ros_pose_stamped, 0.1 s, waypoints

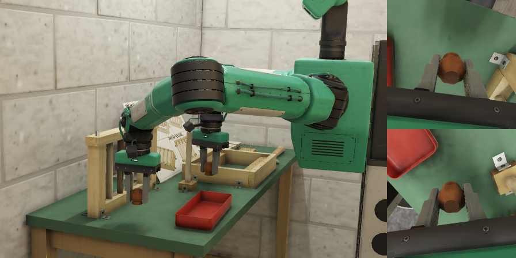R 399 -4 90, 0 0 -100, 90 -43 0, 34. L 528 294 69, 0 0 -100, 100 0 0, 33. Camera 69 1591 475, 23 -96 -16, -97 -24 3
right_pose: {position: {x: 0.3990, y: -0.0039, z: 0.0905}, orientation: {x: 0.845, y: 0.535, z: -0.002, w: 0.001}}
right_gripper: {position: 0.0336}
left_pose: {position: {x: 0.5282, y: 0.2944, z: 0.0686}, orientation: {x: 0.709, y: 0.706, z: -0.002, w: 0.002}}
left_gripper: {position: 0.0331}

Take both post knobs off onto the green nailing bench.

right_pose: {position: {x: 0.3986, y: -0.0040, z: 0.0339}, orientation: {x: 0.851, y: 0.525, z: -0.002, w: 0.000}}
right_gripper: {position: 0.0239}
left_pose: {position: {x: 0.5286, y: 0.2945, z: 0.0286}, orientation: {x: 0.714, y: 0.700, z: 0.000, w: 0.003}}
left_gripper: {position: 0.0237}
